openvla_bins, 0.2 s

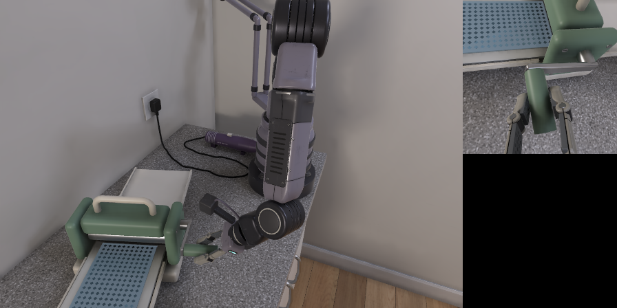R -54 185 619, -65 45 62, 6 -78 62, 23. Camera 617, 0 -84 -54

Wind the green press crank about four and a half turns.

128 107 122 128 128 128 50
